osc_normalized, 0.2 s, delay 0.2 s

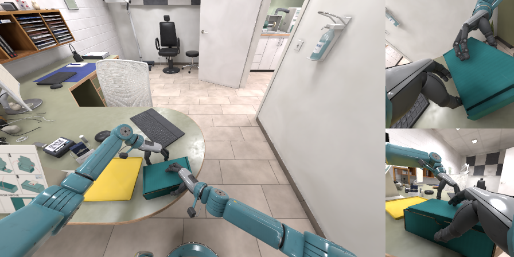R 391 101 814, 9 77 -64, 87 25 43, 84, tips 14 -3 124, 21 93 125, 5 100 124. L 490 179 807, -21 -7 -98, -33 94 0, 59, tips 15 -9 125, 21 -84 126, 4 -84 125. Base. Camera 147 1 1376, 72 1 -70, 1 -100 0

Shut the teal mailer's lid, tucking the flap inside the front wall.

[0.000, 0.000, 0.000, 0.000, 0.000, 0.000, -0.66, 0.003, 0.006, 0.002, 0.000, 0.000, 0.000, -0.002, -0.019, 0.001, 0.000, 0.000, 0.000, 0.000, 0.000, 0.000, -0.04, 0.001, 0.011, 0.004, -0.002, -0.008, 0.005, 0.000, 0.000, 0.000, 0.000, 0.000, 0.000]
